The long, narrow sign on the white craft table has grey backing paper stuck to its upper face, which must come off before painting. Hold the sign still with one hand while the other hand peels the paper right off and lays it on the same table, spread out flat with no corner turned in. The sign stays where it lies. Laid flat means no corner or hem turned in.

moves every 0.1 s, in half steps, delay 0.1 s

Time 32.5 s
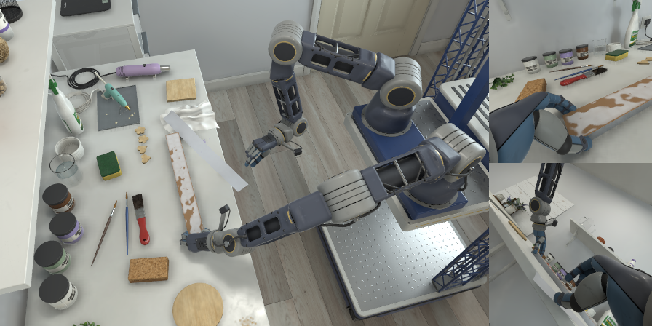C553 R501762440441565452450424459014t512521605i513558606m505537562r492533555e528672484 L458766378482579559596500529044t513491605i520434605m506434605r492464547e552676357

R498534489
R499522491
R500510496
hold
hold
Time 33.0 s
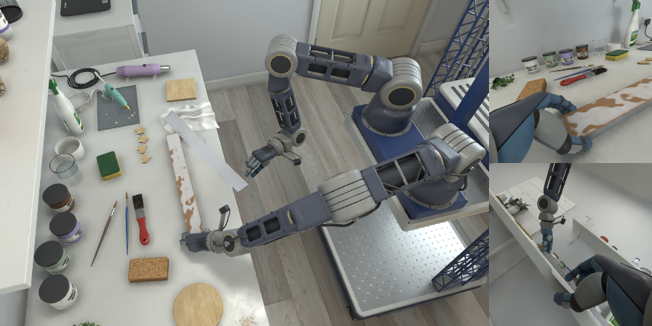C553 R501770436441564451450424459014t512521605i513558606m505537562r492533555e526681483 L458766378482579559596500529044t513491605i520434605m506434605r492464547e552676357

hold
R497498497
R492498493
R485498488
R480498486
R476498484
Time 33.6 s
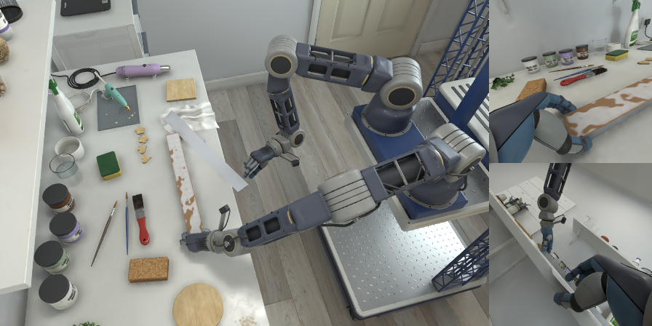C553 R499770435441564451450424459014t512521605i513558606m505537562r492533555e526681481 L458766378482579559596500529044t513491605i520434605m506434605r492464547e552676357

R476498484
R483498487
R490496492
hold
R501498498
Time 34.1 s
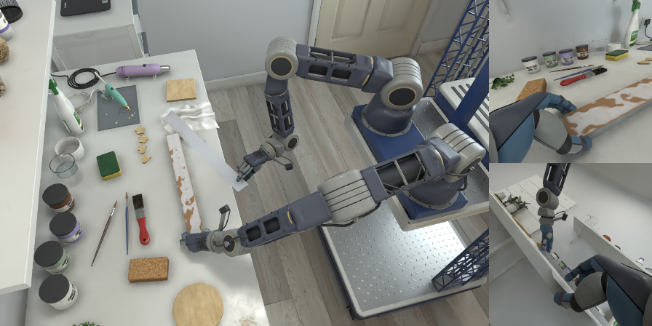C553 R493770431441565451450424459014t512521605i513558606m505537562r492533555e526680479 L458766378482579559596500529044t513491605i520434605m506434605r492464547e552676357

hold
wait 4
R502500501
hold
hold
hold
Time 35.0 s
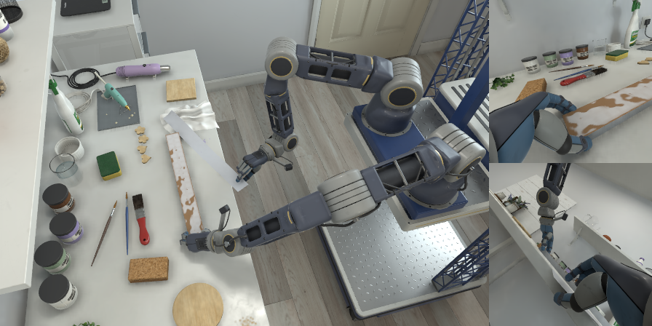C553 R493770431441565451450424459014t512521605i513558606m505537562r492533555e526681479 L458766378482579559596500529044t513491605i520434605m506434605r492464547e552676357

Rt500507500i500494500
hold
Rt500506500i500494500
Rt500506500i500493500
Rt500505500i500494500
Rt500506500i501493500
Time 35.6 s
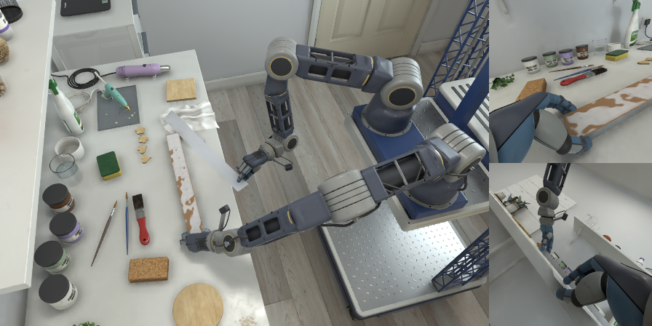C553 R493770431441565451450424459002t512529605i513550606m505537562r492533555e526680479 L458766378482579559596500529044t513491605i520434605m506434605r492464547e552676357

R502498501t500506499i501493499
Rt500506500i501493499
Rt500506500i501493498
Rt500507499
hold
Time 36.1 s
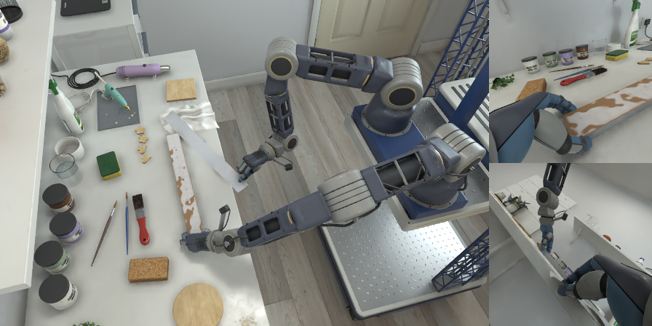C553 R493770431441565451450424459000t512534606i514543606m505537562r492533555e526680479 L458766378482579559596500529044t513491605i520434605m506434605r492464547e552676357

Rt501512496i502489496m500500498r500501498
Rm500500497r500500497
hold
Rm500500497r500500498
Rr500500498
Rm500500497r500500498
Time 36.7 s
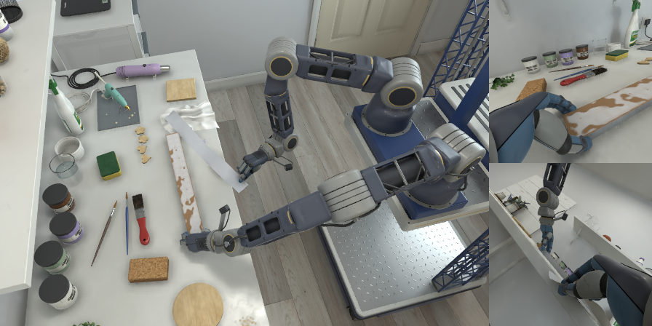C553 R493770431441565451450424459000t512534606i514543605m505537558r492534552e526680479 L458766378482579559596500529044t513491605i520434605m506434605r492464547e552676357

R501492498498504499500r500500498
R502484494494508498500i501490497m500500498r500501498
R504474489491512496500t501511497m500501498
R505464481485518494500r500501499
R501464468483522494500i501492497
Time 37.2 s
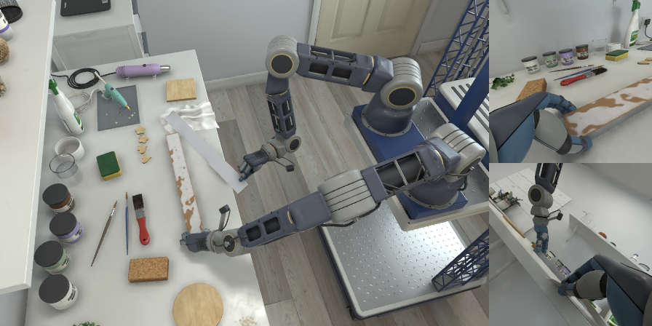C553 R494766429439563452446423467000t512534606i514542605m505537555r492535549e526679479 L458766378482579559596500529044t513491605i520434605m506434605r492464547e552676357

R495474456488522493500t501512497i501491497m500500501
R490484443491522495500r500500501
R487494433493520495500
R486500430493520495500
R486500429496520494500
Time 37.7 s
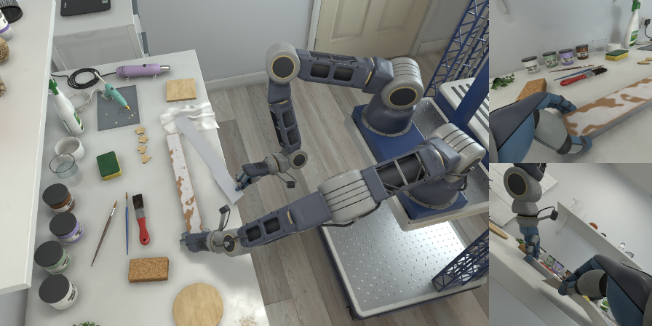C553 R491762414434562459437424487000t512535606i514542605m505538555r492535549e525679473 L458766378482579559596500529044t513491605i520434605m506434605r492464547e552676357

R486500429496520494500
R486500429496520494500
R486500430495520496500
R486500430495520496500
R487502439496516494500
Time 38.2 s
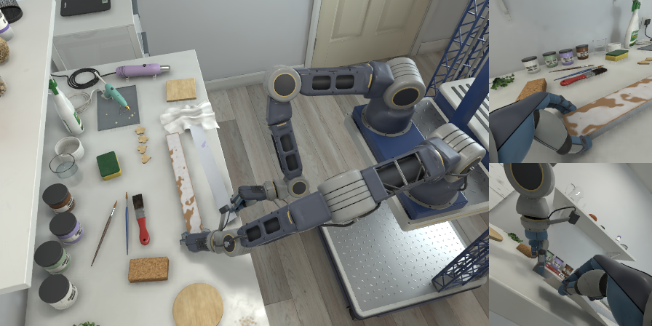C553 R486762395430564469432427503000t512535606i514542605m505538555r492535550e524686458 L458766378482579559596500529044t513491605i520434605m506434605r492464547e552676357

R489506455499512497500
R489508468503510499500
R491510473504508500500
R491510478503508499500
R494510483503506499500
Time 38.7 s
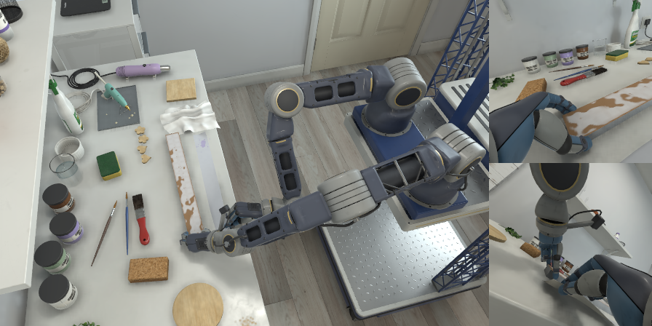C553 R483765384429566478431429510000t512535606i514542605m505538555r492535550e525692447 L458766378482579559596500529044t513491605i520434605m506434605r492464547e552676357

R497506490
hold
R502498501
hold
hold
R502494501t501509497i501493497m500499501 Lt501485498i499508499m499508498
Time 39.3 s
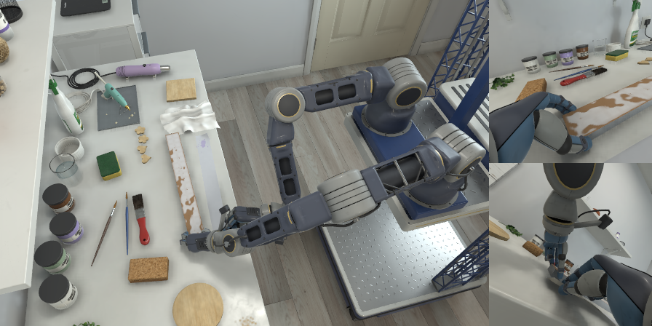C553 R482766382428567479431429511000t512535606i514542605m505538555r492535550e526694444 L458766378482579559596500529044t513491605i520434605m506434605r492464547e552676357

R502492501t501500499i500501500m500500502r500499503 Lt499500500i500501500m500501500
R504492501t501491499i499511500m500499505r500499505 Lt500502500i500498500m500498500
R506490502t501488499i499514500m500500506 Lt500503500i500496500m500496500
R506490502t501488499i499513500r500500503 Lt500508500i500489500m500489500r500501502
R506490502t500493499i499507500 Lt500511500i500487500m500487500r500501504
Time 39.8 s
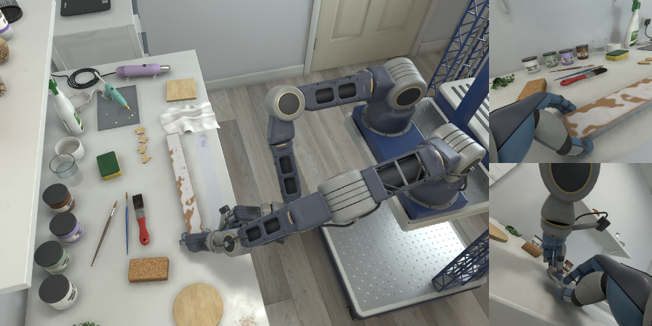C553 R483765382428567479431429511006t513526605i513553605m505537561r492534554e526692445 L458766378482579559596500529051t513495605i520431605m506431605r492464547e553676357

R507492503i499502500 L503494499t500506500i500491500m500491500r500502505
R511494504500502500500 L503488497t500501500r500501505
R519494505 L504478495t500498500r500501504
R528494506 L505472491r500500503
R529494509 L506468489
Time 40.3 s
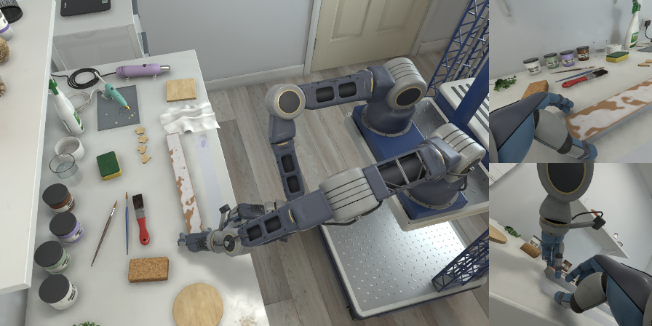C553 R486763383428567480431429511013t513522604i512557605m505537562r492534555e526691445 L459763377482579559596500529069t513502605i520420606m506420606r492466554e553674357

R527494512e498504512 L509466486
R525486520502496501500e496492522 L517458483
R524474528503490499500e497466525 L526456476
R521454546506484496500e498434551 L530450471
R518440560507480494500 L533450470
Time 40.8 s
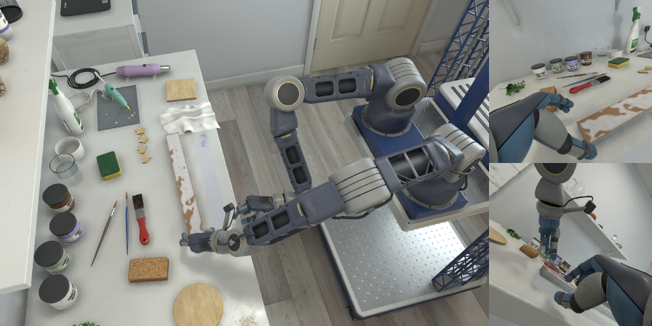C553 R493759389430568477429429506013t513522604i512557605m505537562r492534555e525687449 L463752371482579559596501529069t513501605i520420606m506420606r492466555e557665356

R517434568507478494500 L534452468
R517430568507476494500 L533450470
R515432568508476495500 L533454470
R515436563508478495500 L531456473
R513448552507482494500 L522466481e519472496
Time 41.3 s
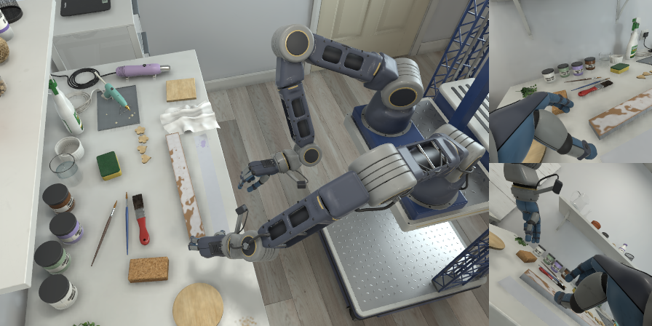C553 R497741407440573468427434485013t513522604i512557605m505537562r492534555e530660469 L471740363482579559596501529069t513501605i520420606m506420606r492466555e565652354

R510464536504488495500 L513478488e512484496
R506482519501494498500 L508490495e504494500
R502492505500498500500
hold
R502498501
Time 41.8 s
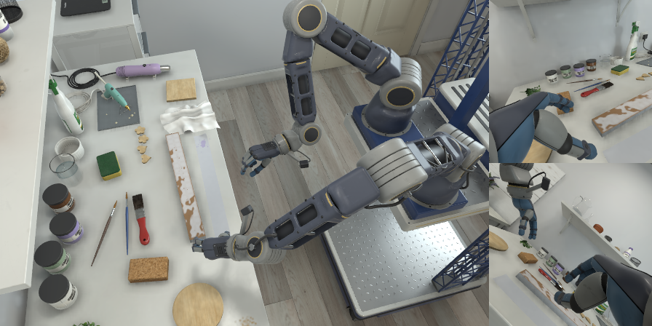C553 R499735413445576466426436478013t513522604i512557605m505537562r492534555e538647479 L474736360482579559596500529069t513501605i520420606m506420606r492466555e568648354

hold
hold
hold
hold
hold
